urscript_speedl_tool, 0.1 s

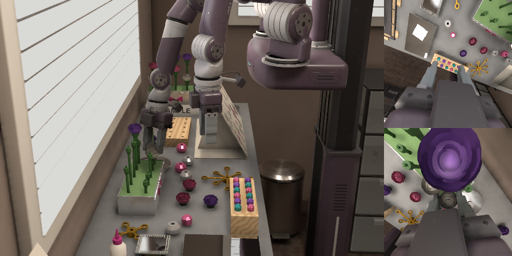R -124 627 1478, -12 98 -17, -82 0 58, 40. L 40 472 1203, 1 100 1, -20 -1 98, 51. Base. Camera 741, 0 35 94, 100 0 0

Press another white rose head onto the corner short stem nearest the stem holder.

speedl(in_tool([-0.003, -0.001, 0.021, 0.00, 0.00, 0.00]), a=5) # right
rq_move(172) # right
speedl(in_tool([-0.005, -0.001, -0.001, 0.00, 0.00, 0.00]), a=5) # left
rq_move(116) # left
set_base([0.000, 0.000, 0.00])
